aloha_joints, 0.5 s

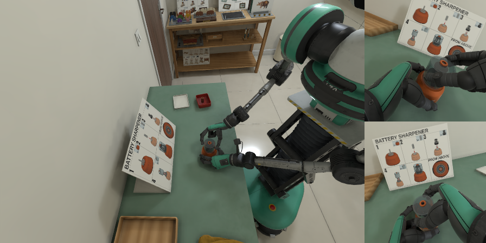R joints -20 21 -15 113 -23 -40 105, 426 -186 96, 53 47 -71, 65 -76 -2, 61, tips 18 7 125, 24 83 125, 8 84 125, -10 43 56, -22 42 52. L joints 12 -2 -47 61 0 -8 75, 428 -177 24, 7 -82 -57, -100 -8 0, 90, tips 15 7 124, 24 -98 125, 6 -98 126, -10 -42 57, -22 -41 51. Torso joints 397. Base. Camera 666 231 860, -17 -63 -76, -92 37 -10
[0.214, -0.042, -0.814, 1.058, 0.008, -0.131, 1.304, 0.94, 0.015, 0.007, 0.124, 0.024, -0.098, 0.125, 0.006, -0.098, 0.126, -0.010, -0.042, 0.057, -0.022, -0.041, 0.051, -0.356, 0.366, -0.270, 1.970, -0.397, -0.707, 1.839, 0.64, 0.018, 0.007, 0.125, 0.024, 0.083, 0.125, 0.008, 0.084, 0.125, -0.010, 0.043, 0.056, -0.022, 0.042, 0.052, 0.397, 0.000, 0.000, 0.000]

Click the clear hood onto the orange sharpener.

[0.199, 0.008, -0.826, 1.143, 0.029, -0.170, 1.309, 1.00, 0.015, 0.012, 0.123, 0.024, -0.106, 0.124, 0.007, -0.106, 0.125, -0.010, -0.040, 0.064, -0.021, -0.039, 0.057, -0.385, 0.392, -0.252, 2.025, -0.371, -0.727, 1.829, 0.76, 0.015, 0.002, 0.125, 0.024, 0.091, 0.125, 0.007, 0.091, 0.125, -0.010, 0.039, 0.065, -0.022, 0.040, 0.058, 0.397, 0.000, 0.000, 0.000]
